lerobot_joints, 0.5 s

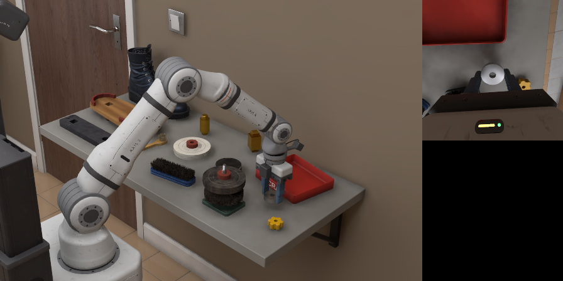R joints 18 37 93 0 50 -10, 610 -174 49, 0 0 -100, -13 -99 0, 51. Torso joints 418. Base. Camera -727 -1241 1169, 62 62 -48, 71 -71 1
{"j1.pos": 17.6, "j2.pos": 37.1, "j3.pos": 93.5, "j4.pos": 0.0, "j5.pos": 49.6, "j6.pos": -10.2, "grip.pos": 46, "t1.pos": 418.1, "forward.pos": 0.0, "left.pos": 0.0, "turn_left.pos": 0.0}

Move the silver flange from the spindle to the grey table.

{"j1.pos": 17.7, "j2.pos": 40.2, "j3.pos": 94.6, "j4.pos": 0.0, "j5.pos": 45.4, "j6.pos": -10.3, "grip.pos": 37, "t1.pos": 418.2, "forward.pos": 0.0, "left.pos": 0.0, "turn_left.pos": 0.0}
